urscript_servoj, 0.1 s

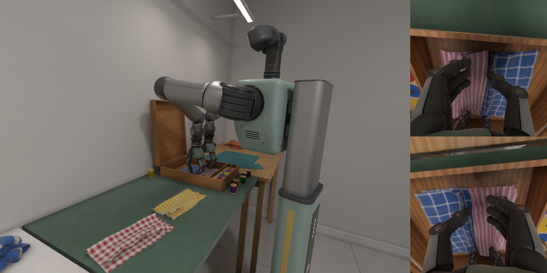R joints 102 30 -122 107 -62 2 -28, 487 -155 49, 0 0 -100, -97 -23 0, 30, tips 0 -25 145, 23 23 147, 0 23 146, -23 23 146. L joints 100 7 -119 103 -61 4 18, 447 1 48, -1 0 -100, 97 23 -1, 30, tips 0 25 145, 23 -23 146, 0 -23 147, -23 -23 146. Torso joints 731. Base. Camera -284 818 437, 63 -76 -16, -77 -64 5
servoj([1.7766, 0.5151, -2.1378, 1.8754, -1.0735, 0.0297, -0.4818]) # right
rq_move(195) # right
set_thumb([0.000, -0.025, 0.145]) # right
set_index([0.023, 0.023, 0.147]) # right
set_middle([0.000, 0.023, 0.146]) # right
set_ring([-0.023, 0.023, 0.146]) # right
servoj([1.7532, 0.1229, -2.0733, 1.7938, -1.0604, 0.0763, 0.3063]) # left
rq_move(194) # left
set_thumb([0.000, 0.025, 0.145]) # left
set_index([0.023, -0.023, 0.146]) # left
set_middle([0.000, -0.023, 0.147]) # left
set_ring([-0.023, -0.023, 0.146]) # left
set_torso([0.731])
set_base([0.000, 0.000, 0.0000])

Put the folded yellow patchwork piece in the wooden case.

servoj([1.8053, 0.5246, -2.1248, 1.8909, -1.0942, 0.0534, -0.4747]) # right
rq_move(194) # right
set_middle([0.000, 0.022, 0.146]) # right
servoj([1.7897, 0.1248, -2.0648, 1.8128, -1.0646, 0.1051, 0.3227]) # left
rq_move(193) # left
set_middle([0.000, -0.024, 0.147]) # left
set_base([0.000, 0.000, -0.0002])
